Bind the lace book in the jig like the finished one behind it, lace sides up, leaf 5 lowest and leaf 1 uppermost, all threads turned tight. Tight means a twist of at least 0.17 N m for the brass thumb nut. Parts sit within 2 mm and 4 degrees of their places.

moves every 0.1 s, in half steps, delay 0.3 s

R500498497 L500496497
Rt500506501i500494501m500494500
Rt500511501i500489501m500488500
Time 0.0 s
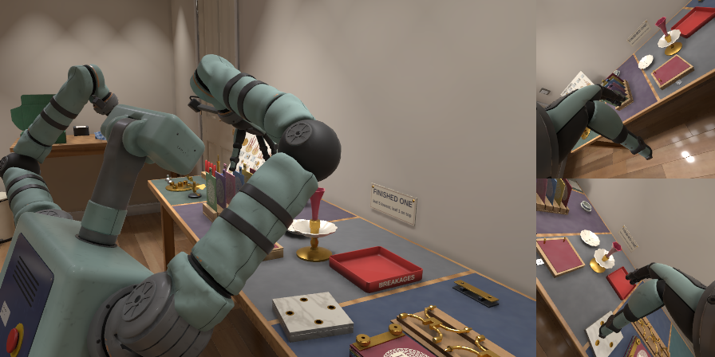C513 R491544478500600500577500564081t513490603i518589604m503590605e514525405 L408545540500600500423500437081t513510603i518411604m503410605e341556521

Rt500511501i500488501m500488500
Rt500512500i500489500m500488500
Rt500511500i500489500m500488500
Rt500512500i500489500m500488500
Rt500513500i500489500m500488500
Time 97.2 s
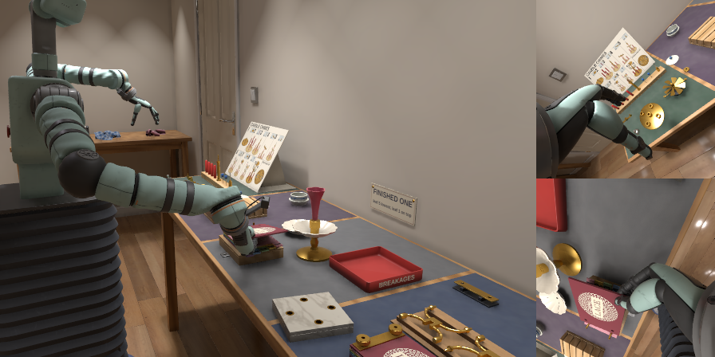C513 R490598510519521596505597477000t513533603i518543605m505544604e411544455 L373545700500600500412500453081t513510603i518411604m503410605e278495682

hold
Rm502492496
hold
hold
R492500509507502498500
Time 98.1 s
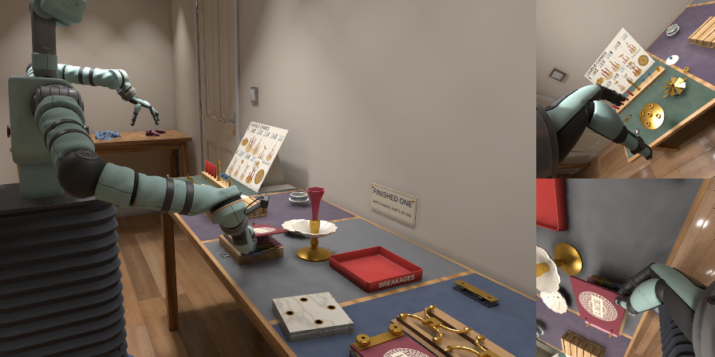C513 R489598511519519596506598479000t513533604i518543605m504544605e410545455 L373545700500600500412500453081t513510603i518411604m503410605e278495682

R483502544
R487502534
R491500519
R495500509
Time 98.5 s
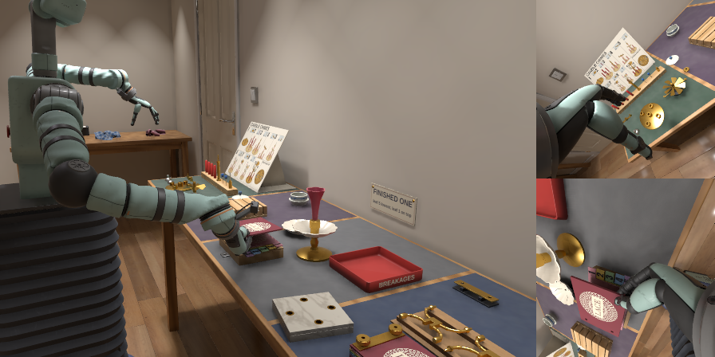C513 R485600518524510597508599488000t513533604i518543605m503544605e406549455 L373545700500600500412500453081t513510603i518411604m503410605e278495682

hold
hold
hold
R500500497500498500500
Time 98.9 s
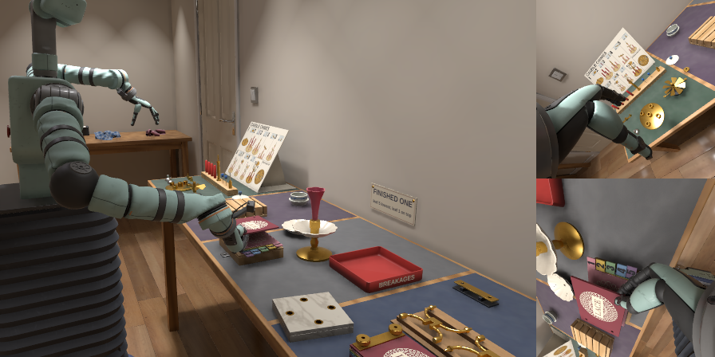C513 R484601523524510597508599488000t513533604i518543605m503544605e406550455 L373545700500600500412500453081t513510603i518411604m503410605e278495682

R500504497499496502500
R500506500
R500506500
R497506500
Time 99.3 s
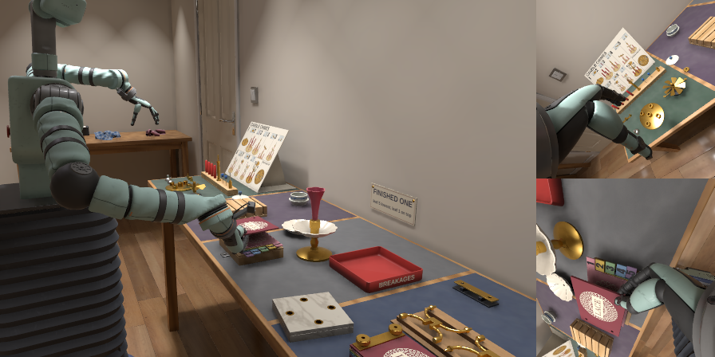C513 R484601523523510597508599488000t513533604i518543605m503544605e406550455 L373545700500600500412500453081t513510603i518411604m503410605e278495682

R494504498
R497504497
R500504497
R500502500498500499500
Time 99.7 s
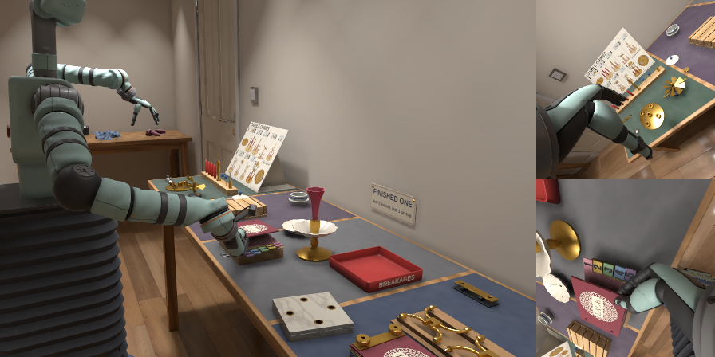C513 R484603523522510597507599488000t513533604i518543605m503544605e407551456 L373545700500600500412500453081t513510603i518411604m503410605e278495682

R500500503494500498500
R499498502491500495500t504531482m501493496
R497498500491500495500
R499498502494500498500
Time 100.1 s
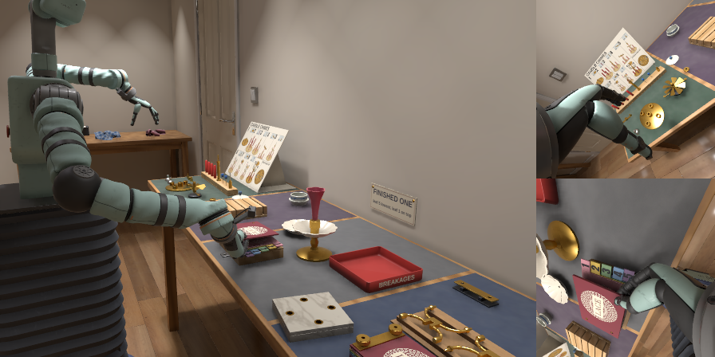C513 R484604522522511597508599487000t514533604i518543605m503543604e407552456 L372545700500600500412500453081t513510603i518411604m503410605e278495682

hold
hold
R498498499494502500500t503524488i498482491m501495497
R500498497490502502500t501509497i499494498m501498499
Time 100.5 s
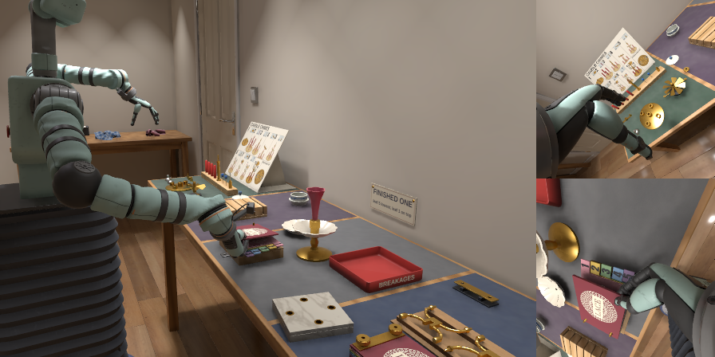C513 R483604523522516596510598481000t513533604i518543605m502543604e407550455 L373545700500600500412500453081t513510603i518411604m503410605e278495682

R503496497486502504500t500499500i500501500m500501500
R504494495480502504500t500498500i500501500m500501500
R508492488485502502500t500498500i500501500m500502500
R511492481490502502500t501499500i500502500m500502500
